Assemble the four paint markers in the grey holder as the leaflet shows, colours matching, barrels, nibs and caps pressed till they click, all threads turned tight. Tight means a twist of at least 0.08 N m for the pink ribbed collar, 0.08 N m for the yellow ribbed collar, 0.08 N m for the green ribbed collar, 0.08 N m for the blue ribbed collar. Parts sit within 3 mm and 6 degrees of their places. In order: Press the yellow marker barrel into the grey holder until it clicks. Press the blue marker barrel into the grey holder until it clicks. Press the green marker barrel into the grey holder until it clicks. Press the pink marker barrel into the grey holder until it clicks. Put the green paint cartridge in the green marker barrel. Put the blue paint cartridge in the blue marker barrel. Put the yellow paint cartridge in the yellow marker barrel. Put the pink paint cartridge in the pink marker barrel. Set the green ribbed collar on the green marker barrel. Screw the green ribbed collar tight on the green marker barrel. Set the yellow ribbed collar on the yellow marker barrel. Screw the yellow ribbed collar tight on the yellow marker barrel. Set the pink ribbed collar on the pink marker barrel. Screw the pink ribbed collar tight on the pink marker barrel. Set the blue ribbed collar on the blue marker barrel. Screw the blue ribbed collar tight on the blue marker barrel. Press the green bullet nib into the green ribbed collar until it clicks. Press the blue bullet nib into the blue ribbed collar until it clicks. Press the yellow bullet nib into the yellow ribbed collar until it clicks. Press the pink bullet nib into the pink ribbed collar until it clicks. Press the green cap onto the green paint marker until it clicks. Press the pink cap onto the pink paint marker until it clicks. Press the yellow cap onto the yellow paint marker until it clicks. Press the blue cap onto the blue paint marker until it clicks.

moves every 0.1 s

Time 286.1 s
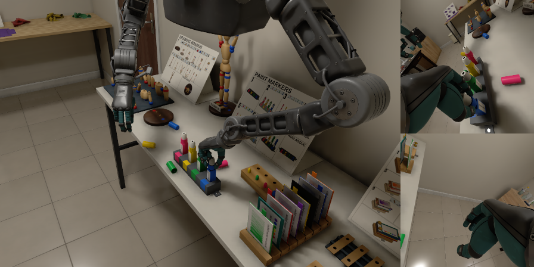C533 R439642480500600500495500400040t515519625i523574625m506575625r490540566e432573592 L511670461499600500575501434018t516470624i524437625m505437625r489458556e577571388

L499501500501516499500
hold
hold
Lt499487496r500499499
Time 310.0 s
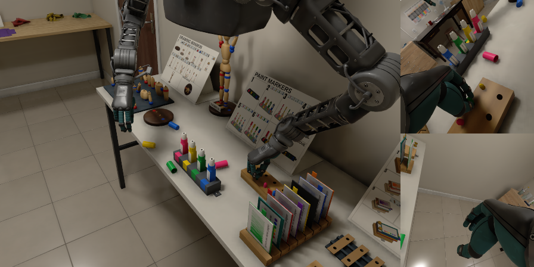C533 R439642480500600500495500400040t515519625i523574625m506575625r490540566e431573592 L553681463508600501600492505000t515460623i524441626m506451623r490460562e597568403

L497475501500499500500t501492498i498509497
L490470502500496500500r500500497
L480467504500493500500
L467465507500491500500t502491497i498510497r500499497
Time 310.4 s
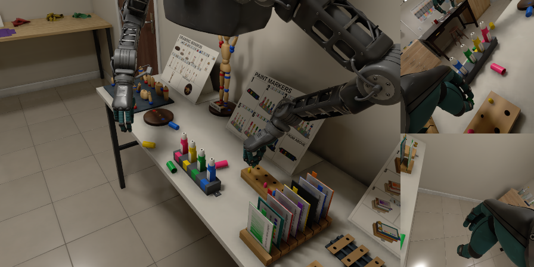C533 R439642480500600500495500400040t515519625i523574625m506575625r490540566e431573592 L547668465508600502599492512000t515460624i524441626m505450624r490460559e599563401

L457465509499490500500e496508503
L451467510500489499500
L447470511500488499500r500499499
L446475511500487500500
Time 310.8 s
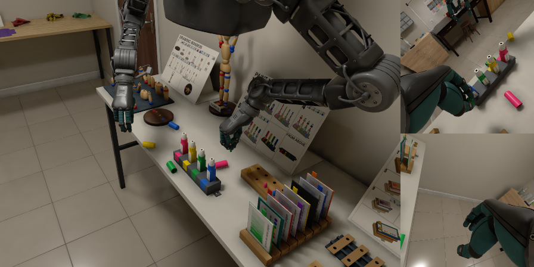C533 R439642480500600500495500400040t515519625i523574625m506575625r490540566e431573592 L525654469509600503595491529000t515460624i524441626m505450624r490458557e596569405

L448480512500488500500
L453488510500489500500i498510496r500499499
L461496508500490500500e480529525
L472506506500492500500e482522519
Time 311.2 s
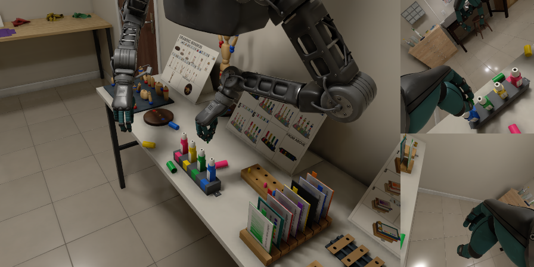C533 R439642480500600500495500400040t515519625i523574625m506575625r490540566e431573592 L506650474508600505589490544000t515460624i525442625m505450624r490457556e589583416

L481512503500494500500e486515514
L491514501
L497513500500499501500i497510496m501500501
L500508500
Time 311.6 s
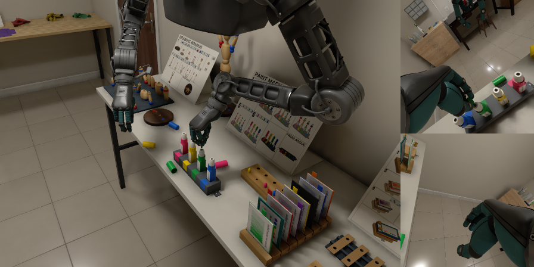C533 R439642480500600500495500400040t515519625i523574625m506575625r490540566e431573592 L502656474508600505587491548000t515460624i524442625m506450624r490457556e585587420

hold
hold
L501501500499500501500
L502501501499500502500
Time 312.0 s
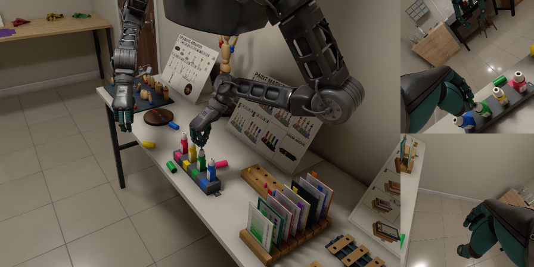C533 R439642480500600500495500400040t515519625i523574625m506575625r490540566e431573592 L502656474507600505587492548000t515460624i524442625m506451624r490457556e585587421

L502502501500500502500
L502502500499500503500
L502502500499500503500
L502502500500500503500
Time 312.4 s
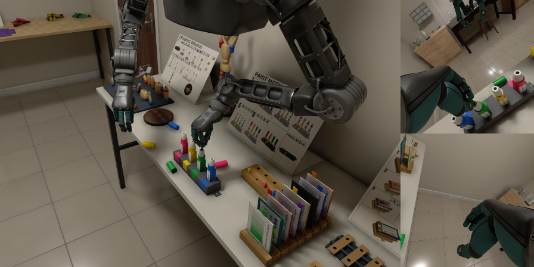C533 R439642480500600500495500400040t515519625i523574625m506575625r490540566e431573592 L503657474502600504588496548000t515460624i524442625m506451624r490457556e586587420

L500503499
L500504499
L500505500
L500505500t503491497i498511496m500498501
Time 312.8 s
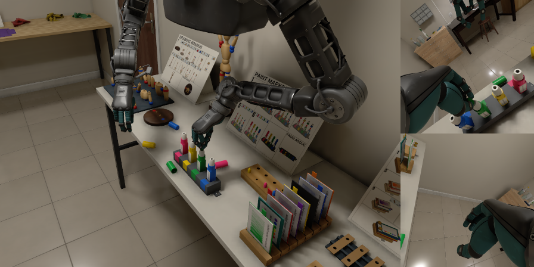C533 R439642480500600500495500400040t515519625i523574625m506575625r490540566e431573592 L503659474501600504588497548000t515460624i524442625m506451625r490457556e587586420

hold
hold
hold
L500501500
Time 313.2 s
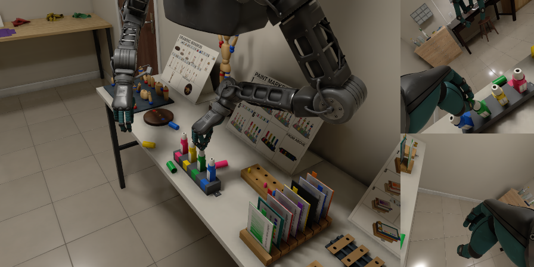C533 R439642480500600500495500400040t515519625i523574625m506575625r490540566e431573592 L503659474501600504588497548000t515460624i525442625m506450625r490457556e586587420

L500503500
L500505500
L501506500
L501506500
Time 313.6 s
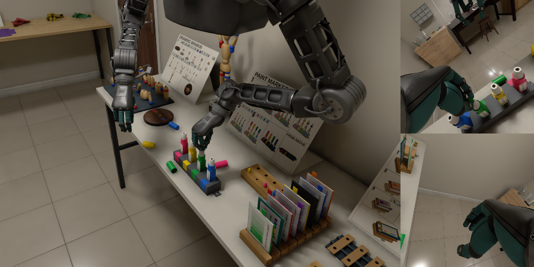C533 R439642480500600500495500400040t515519625i523574625m506575625r490540566e431573592 L503661474501600504588497548000t515460624i524442625m506450625r490457556e586587421

L502507500500500499500t503489496i497512495m500499500
L502508500t503488496i497513495m500501500
L502508500t504486495m500501500
hold
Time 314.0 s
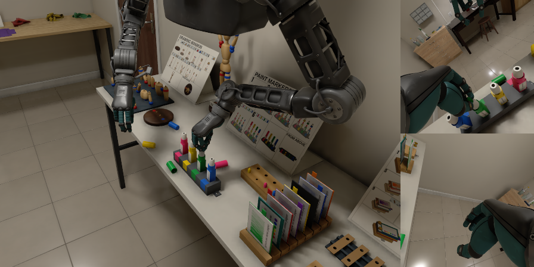C533 R439642480500600500495500400040t515519625i523574625m506575625r490540566e431573592 L503661474501600504588497548000t515460624i525443625m506451624r490457556e586587421

Lm500499500
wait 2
L501503500t502493498i498507498
L500500500t500501500i500501500m500501500
L500500500500500500500t500502500i500498500m500498500
L500500500t500504500i500496500m500496500
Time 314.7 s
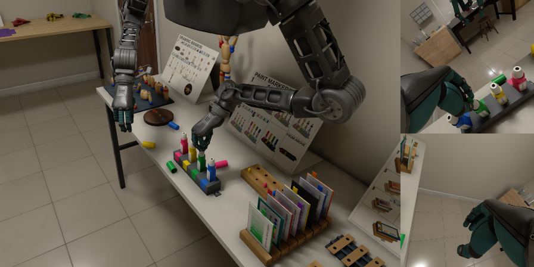C533 R439642480500600500495500400040t515519625i523574625m506575625r490540566e431573592 L503661474501600504588497548001t515462624i525441625m506451624r490457556e586587421

L500495501t500510500i501490500m500485501r500501502
L500487501t500516501i501483500m500476501r500501505
L501480500t500513501i499488500m500477500r500501506
L504476498t500507500i498496500m500488500r500501506e505495494
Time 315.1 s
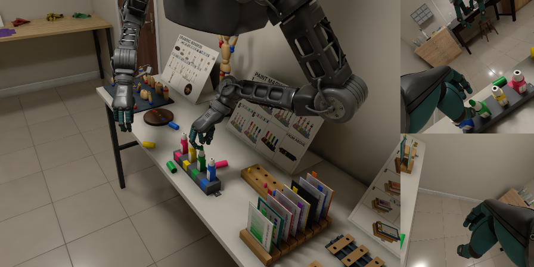C533 R439642480500600500495500400040t515519625i523574625m506575625r490540566e431573592 L503656474501600504588497548033t515476625i525426625m506429624r490458560e587586420

L512478494500499499500i498502500m500499501r500501505e509490489
L521483489r500501504e514483485
L533491485500499499500e519474480
L542498480500499499500e520467475
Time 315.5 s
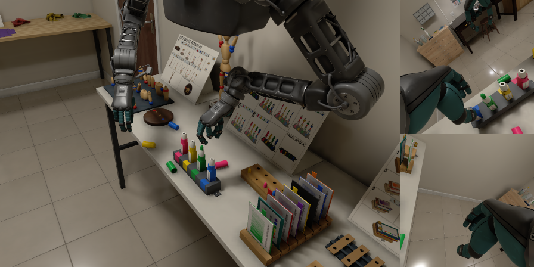C533 R439642480500600500495500400040t515519625i523574625m506575625r490540566e431573592 L512649470503600504587496549035t515478624i524428625m506427625r490460566e593579414

L548506476500499499500e519463472
L553513473500498499500e516461472
L555518473500498498500e511463475
L556522473
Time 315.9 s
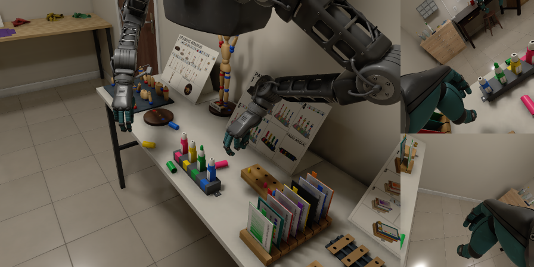C533 R439642480501600500495500400040t515519625i523574625m506575625r490540566e431573592 L535654459505600505586494551035t515478624i523428625m506427625r490460566e600562402

L553526474500499499500
L551528476500498498500
L544529479
L536529482500499499500
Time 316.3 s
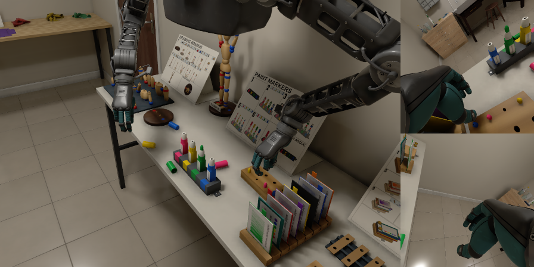C533 R439642480500600500495500400040t515519625i523574625m506575625r490540566e431573592 L557666448506600505585492553035t515478624i523428625m506427625r490460566e602554397

L525528487500499499500
L516526492500499499500
L508521496
L503514499
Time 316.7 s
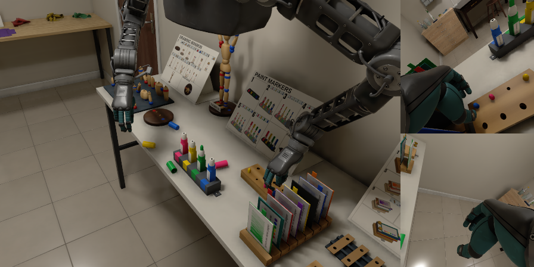C533 R439642480500600500495500400040t515519625i523574625m506575625r490540566e431573592 L565677444507600505584491553035t515478624i523428625m506427625r490460566e601557399

L500507499
hold
L499500500
hold
hold
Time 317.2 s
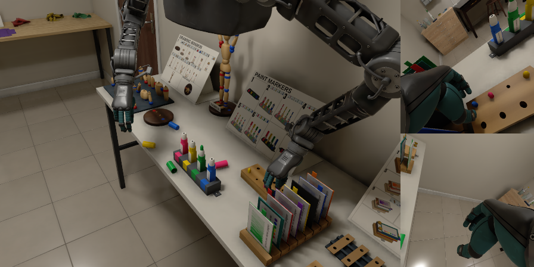C533 R439642480500600500495500400040t515519625i523574625m506575625r490540566e431573592 L565679444507600505584491554035t515478624i523428625m506427625r490460566e601558400

L500500500
L500502500t500496500i500505500m501505500
L500505500
L500508500i500505500m500505500
L500511500t500497500i500505500m500505500
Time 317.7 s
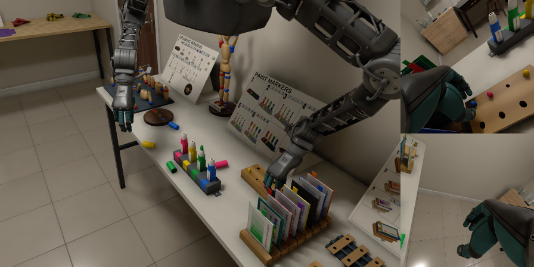C533 R439642480500600500495500400040t515519625i523574625m506575625r490540566e431573592 L565681444507600505584491554027t515474624i523433625m507432625r490460566e601560401

L500512500t500497500i500505500m500505500
L499511500t500497500i500505500m500505500
L500507499t500496500i500505500m500506500
L500503500t500496500i500505500m500506500
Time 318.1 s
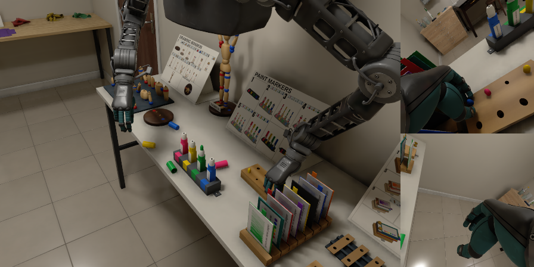C533 R439642480500600500495500400040t515519625i523574625m506575625r490540566e431573592 L565685444507600505584491554017t515471624i524439626m506439626r490460566e600563403

Lt500496500i500505500m500506500
Lt500496500i500506500m500506500
Lt500496500i500506500m500506500
Lt500496500i500506499m500505499
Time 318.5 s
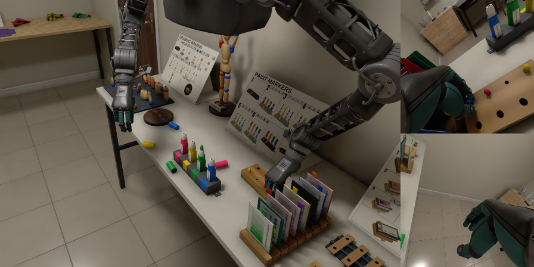C533 R439642480500600500495500400040t515519625i523574625m506575625r490540566e431573592 L565685444507600505584491554007t515467624i524445626m507445626r490460566e600563403

Lt500497499i499502499m500503498
Lt501490497i499504498m499505497r500500498
Lt502484494i498507497m499508495r500500497
Lt502483494
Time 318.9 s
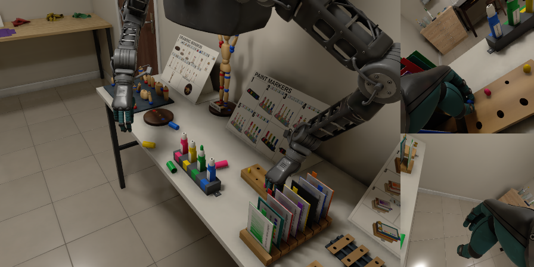C533 R439642480500600500495500400040t515519625i523574625m506575625r490540566e431573592 L565685444507600505584491554003t515465624i524446626m506447625r490460564e600563403

L500496500i498510496m499508496r500500497
L500490500t501485495r500500497
L500483500i497511496
L499477500t501491497i497509496m501501500r500500497
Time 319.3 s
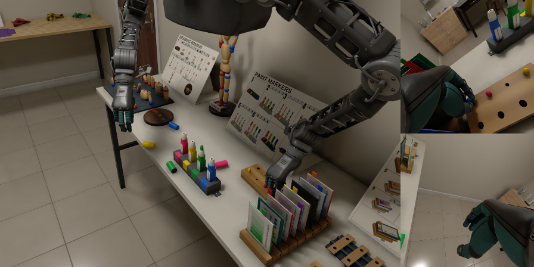C533 R439642480500600500495500400040t515519625i523574625m506575625r490540566e431573592 L565681444507600505584491554000t514461623i525445626m505452623r490460561e601560401

L493473502i497508497m501501500
L484469505r500499497
L472466509500501500500e498490490
L460465513
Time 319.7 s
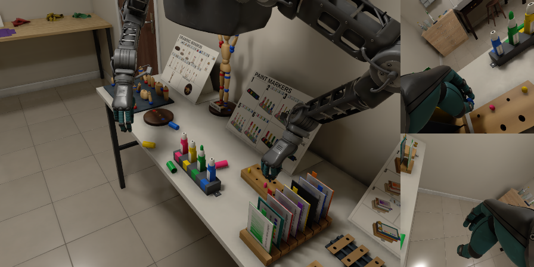C533 R439642480500600500495500400040t515519625i523574625m506575625r490540566e431573592 L558667446508600505584491553000t515461623i525444626m506453623r490459557e601554397

L450466515500501500500r500499499
L445468517500502500500
L443473518
L444478517500501500500t500492498r500499499
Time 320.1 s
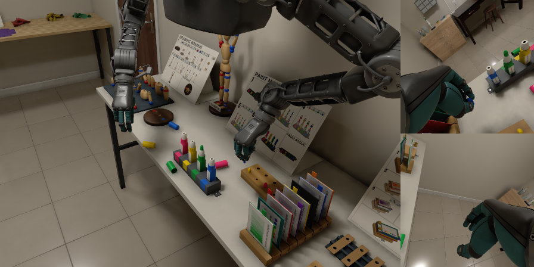C533 R439642480500600500495500400040t515519625i523574625m506575625r490540566e432573592 L535653453508600505585491551000t515461623i525444626m506453623r490458556e600559399

L448485517500502500500
L454492514e484534515
L464501511501501501500
L475509508
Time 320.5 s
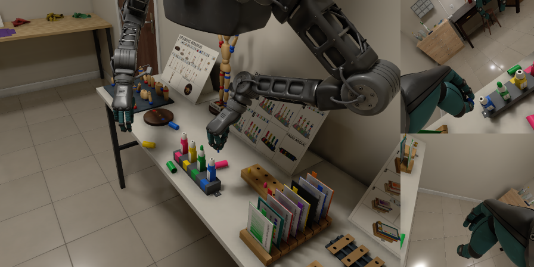C533 R439642480500600500495500400040t515519625i523574625m506575625r490540566e432573592 L515650460508600505586491549000t515461623i525444626m506452623r490457556e593573406

L486514505
L494514502
L499511500
hold
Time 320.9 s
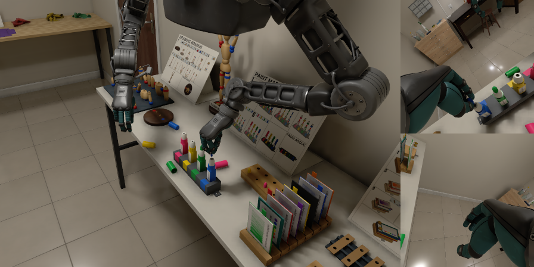C533 R439642480500600500495500400040t515519625i523574625m506575625r490540566e431573592 L511655461507600505587491549000t515461623i525443626m506452623r490457556e591577409

hold
hold
L500501499
L501503499
L501504499501500499500
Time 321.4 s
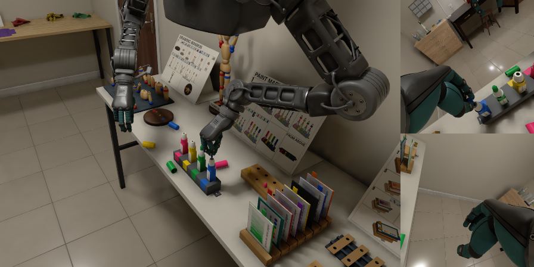C533 R439642480500600500495500400040t515519625i523574625m506575625r490540566e431573592 L511656461507600505587491549000t515461623i525443626m506452623r490457556e591577408

L501504499
L500504499501500500500
L500504500
L500505500
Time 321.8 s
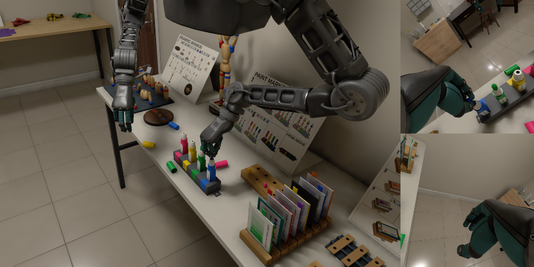C533 R439642480500600500495500400040t515519625i523574625m506575625r490540566e431573592 L511658461508599507587490549000t515461623i525443626m506453623r490457556e591577408

L500505500
hold
hold
hold
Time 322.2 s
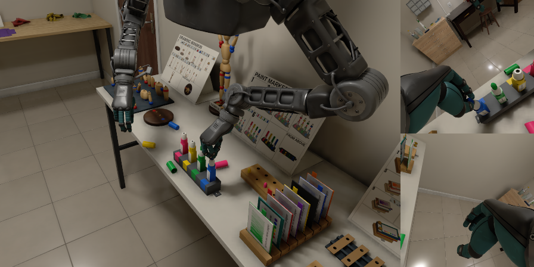C533 R439642480500600500495500400040t515519625i523574625m506575625r490540566e431573592 L511659461508599507587490549000t515461623i525443626m506453623r490457556e591578408

L500502500
L501503500
L501505500
L501506500t499491497m500499501
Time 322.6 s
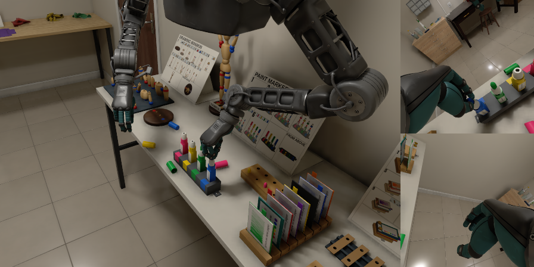C533 R439642480500600500495500400040t515519625i523574625m506575625r490540566e431573592 L511660461508599507587490549000t515462624i525443626m506453622r490457556e590578409

L501506500500500499500t499490496
L502508500t499488495i497511496m500499501
L502509500t500486495i497511496m500499501
L502508500
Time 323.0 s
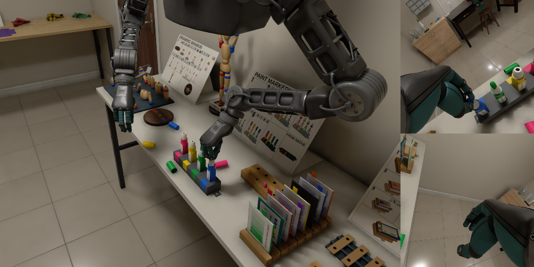C533 R439642480500600500495500400040t515519625i523574625m506575625r490540566e431573592 L511661461508599507587490549000t515462623i525445626m505455621r490457556e590578409

Lt502486495i497511496m500501500
L503508500
hold
hold
L501503500t501489496i497508497
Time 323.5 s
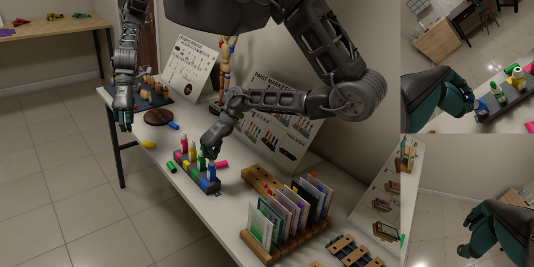C533 R439642480500600500495500400040t515519625i523574625m506575625r490540566e432573592 L511661461508599507586490549000t515462623i525445626m505456621r490457556e590578409

L500500500t500496499i499503499
L500500500500500500500t500501500i500499500m500499500
L500500500t500503500i500497500m500497500
L500494501t500505500i500495500m500495500
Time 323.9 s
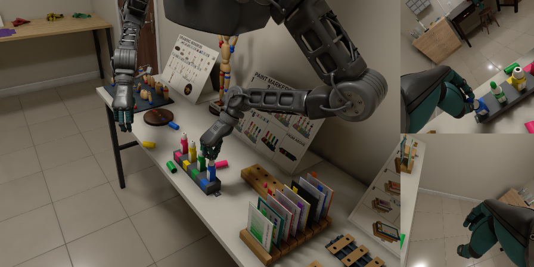C533 R439642480500600500495500400040t515519625i523574625m506575625r490540566e431573592 L511661461508599507586490549000t515464624i526443626m505455621r490457556e590578409

L500486501t500516501i499483499m500477503r500502504
L502478501500501500500t500513501i499484499m500475503r500503506
L505475502500503500500i498490499m501480502r500503507e504491491
L513480504500506500500i499499500m501492501r500501506
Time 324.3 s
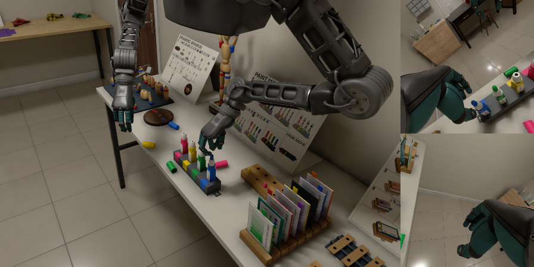C533 R439642480500600500495500400040t515519625i523574625m506575625r490540566e431573592 L512652462508599507587489547034t515477624i524426625m506430624r490460561e592575407

L520488507499509500500
L531501512499511500500m500500501r500499503
L538513514499513500500
L544524515500515500500
